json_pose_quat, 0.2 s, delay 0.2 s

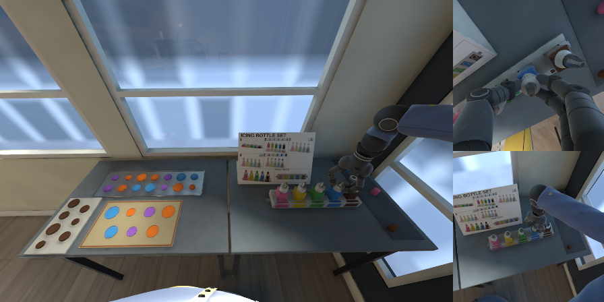R 684 -415 922, 0 0 -100, -40 -92 1, 23, tips 0 -22 175, 15 23 177, -15 24 177. Base. Camera 139 12 1526, 73 17 -66, 23 -97 -1
{"arm": {"position": [0.684, -0.415, 0.922], "rotation": [0.002, 0.979, -0.202, -0.001], "gripper": 0.023, "thumb": [0.000, -0.022, 0.175], "index": [0.015, 0.023, 0.177], "middle": [-0.015, 0.024, 0.177]}, "base": [0.000, 0.000, 0.000]}

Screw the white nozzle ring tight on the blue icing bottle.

{"arm": {"position": [0.685, -0.416, 0.922], "rotation": [0.001, 0.827, -0.562, 0.001], "gripper": 0.009, "thumb": [0.000, 0.006, 0.162], "index": [0.015, 0.000, 0.168], "middle": [-0.015, 0.001, 0.168]}}
